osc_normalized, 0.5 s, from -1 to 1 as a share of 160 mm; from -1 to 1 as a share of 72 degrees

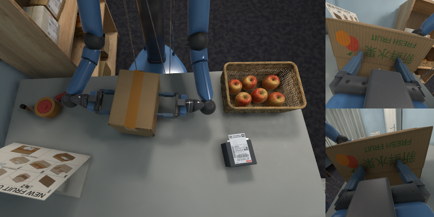R 543 -169 115, 9 100 0, 100 -9 0, 94. L 560 47 116, -9 -100 0, -100 9 -1, 94. Base. Camera 820 75 879, -30 -2 -95, 3 100 -3

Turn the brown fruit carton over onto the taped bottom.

[0.003, 0.024, 0.201, 0.008, 0.065, 0.000, -1.00, -0.008, -0.028, 0.206, 0.003, 0.057, 0.000, -1.00, 0.000, 0.000, 0.000]
